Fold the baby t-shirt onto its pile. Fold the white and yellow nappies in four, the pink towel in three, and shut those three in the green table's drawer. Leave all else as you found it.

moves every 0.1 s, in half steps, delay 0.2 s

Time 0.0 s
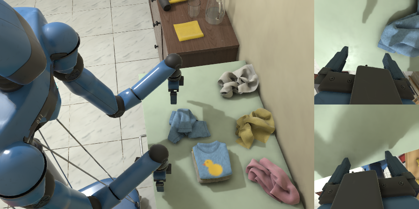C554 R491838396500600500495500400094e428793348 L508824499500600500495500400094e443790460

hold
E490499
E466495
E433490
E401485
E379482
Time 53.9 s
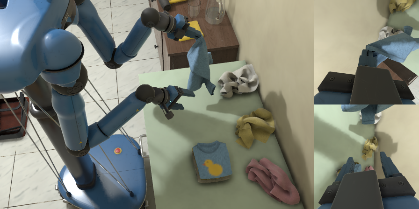C554 R522787462573562530557422524070e414777407 L535741512584553511448585493003e440774516

hold
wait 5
R503502478502502500497 L497502477
R506504454502504500494 L494508455500500502500
R505504442500506502500 L491510442
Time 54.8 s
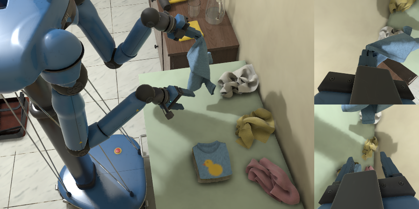C554 R522787462573562530557422524070e414777407 L535741512584553511448585493003e440774516

R506504440498506502497 L492510438499500504500
R508504439498504502500 L492512436
R508506435498506502500 L490514438499500504500
R509506433500508502500 L490518440499502504500
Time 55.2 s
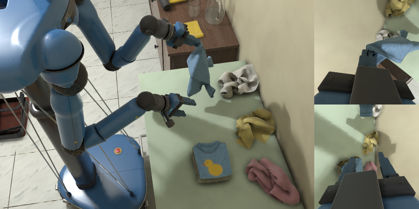C554 R523788451573563527559422522061e409776408 L534743501583555511446584493003e439774512

R509506431499508504500 L488520440498502504500
R510508421501512506500 L482530437495500505500
R512510411503516510500 L478540437491500509500
R510512419504520513500 L479550445489502511500
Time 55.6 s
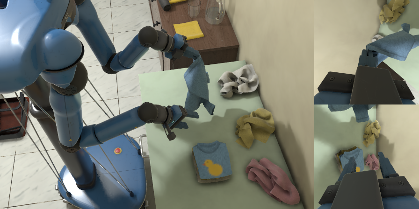C554 R525789434573565523562424519061e407776414 L531747486581557510443582492003e438773507

R510512437504520515500 L481554459487502510500
R507508465504520513500 L484550486487502510500
R504506488505518511500 L487546510491502509500
R504504502505516511500 L488540533493502507500
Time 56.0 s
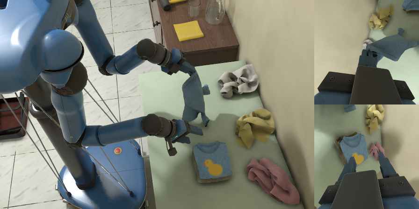C554 R527792419570570517570429508061e411777416 L527757475577563505438577486003e434774507

R504504502505514509500 L486538547493500507500
R506504501505514509500 L485538555493500509500
R508504501505514509500 L486540559493500509500
R508506501505514509500 L488544559495502507500
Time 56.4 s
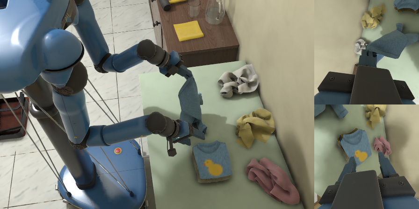C554 R529793418565575511576435495061e416777415 L524768483572569500432571481003e426777515

R506506503507514509497 L489544557495502507500
R506506503509514509497 L489546557493500509500
R506508503511514509500 L489550555491500511500
R507510505511514509500 L491554553491502511500
